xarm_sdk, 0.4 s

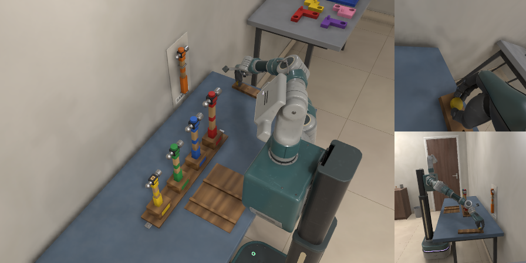R 548 -676 39, 3 -3 -100, 62 -78 5, 19, tips 15 29 124, 24 63 125, 6 63 125, -10 41 58, -21 40 53. Base. Camera -132 639 1304, 40 -54 -74, -83 -55 -4
arm.set_servo_cartesian([547.8, -676.0, 39.0, 177.3, -0.3, 38.4])
arm.set_gripper_position(172)
arm.move_thumb(15.4, 28.5, 124.0)
arm.move_index(23.6, 62.5, 125.3)
arm.move_middle(5.9, 63.4, 125.2)
arm.move_ring(-9.5, 40.5, 58.1)
arm.move_little(-21.3, 40.3, 53.0)
base.move(0.0, 0.0, 0.0)

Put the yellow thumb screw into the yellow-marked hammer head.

arm.set_servo_cartesian([549.4, -625.6, 91.5, 177.4, -0.3, 43.3])
arm.set_gripper_position(39)
arm.move_thumb(16.2, 39.0, 121.5)
arm.move_index(22.8, 57.7, 124.0)
arm.move_middle(5.6, 58.0, 123.4)
arm.move_ring(-10.1, 41.4, 56.9)
arm.move_little(-21.2, 41.0, 51.6)
base.move(-0.1, -0.1, 0.0)
